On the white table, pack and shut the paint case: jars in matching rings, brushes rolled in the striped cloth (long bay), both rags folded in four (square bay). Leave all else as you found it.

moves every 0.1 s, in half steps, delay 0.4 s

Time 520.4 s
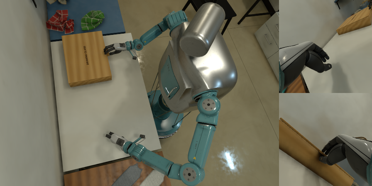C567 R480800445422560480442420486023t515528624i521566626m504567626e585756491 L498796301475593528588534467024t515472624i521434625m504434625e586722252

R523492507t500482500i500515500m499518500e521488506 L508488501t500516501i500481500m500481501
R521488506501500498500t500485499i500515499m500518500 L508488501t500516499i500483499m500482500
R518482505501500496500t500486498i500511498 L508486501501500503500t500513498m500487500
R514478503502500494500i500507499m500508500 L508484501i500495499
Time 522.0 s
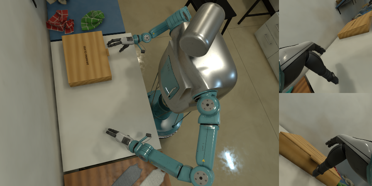C567 R492785448429568482434427483096t515488623i521606624m504606626e602747493 L505784301471591529587538468096t515512623i521395625m504394625e596718249

R500474500501500496500e477462538 L509484499
R500472500501500496500e473460537 L507482498501500503500
R500472500501500496500e476462534 L508484501
R502474501502500494500 L510484502501500503500
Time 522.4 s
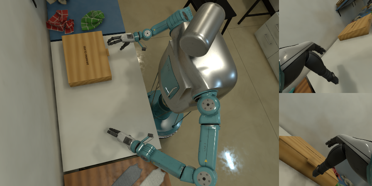C567 R493780448431570482432429482096t515488623i521606624m504606626e602743496 L506780301470591530586539468096t515512623i521395625m504394625e599717248

R502474501 L508482501
R500474500501500496500 L508484501501500503500
R500478500500500496500 L506486500
R501484498 L504490500
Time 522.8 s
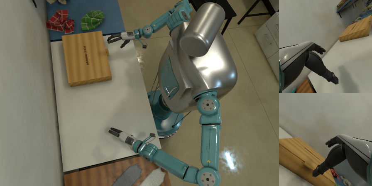C567 R493775448433572483430431482096t515488623i521606624m504606626e597735504 L508777301469590530586541468096t515512623i521395625m504393625e601715248

hold
hold
hold
hold
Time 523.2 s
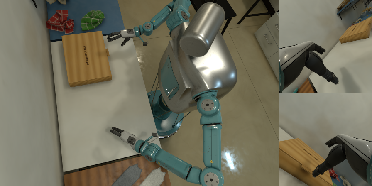C567 R494770448436575483428434481096t515488623i521606624m504606626e594729507 L509774301467589531585542468096t515512623i521395625m504393625e603713248

hold
hold
hold
hold
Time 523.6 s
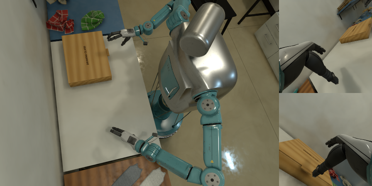C567 R494769448436575483428434481096t515488623i521606624m504606626e594729507 L509774301467589531585542468096t515512623i521395625m504393625e604713248

hold
hold
hold
hold
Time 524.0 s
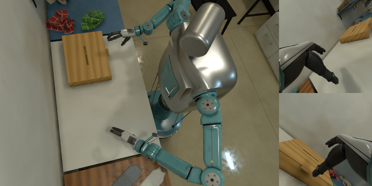C567 R494769448436575483428434481096t515488623i521606624m504606626e594729507 L509774301467589531585542468096t515512623i521395625m504393625e604713248

hold
hold
hold
hold
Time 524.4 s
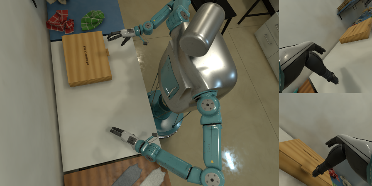C567 R494769448436575483428433481096t515488623i521606624m504606626e594729507 L509774301467589531585542468096t515512623i521395625m504393625e604713248

done
